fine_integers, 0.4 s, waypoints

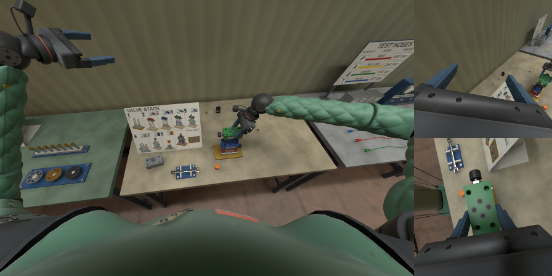R 584 -141 213, -6 41 -91, 99 13 0, 54. L 637 374 598, 80 -52 -30, -60 -72 -34, 110. Base. Head 1 55. Camera 134 3 807, 57 1 -82, 2 -100 0
58386,-14087,21260,-18384,-21023,-3986,5390,63670,37357,59783,21668,-11034,17813,11000,0,0,0,156,9622

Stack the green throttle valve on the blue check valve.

58311,-14191,19304,-18403,-20974,-3971,4375,63631,37328,59819,21669,-11049,17821,11000,-2,-3,-5,153,9622
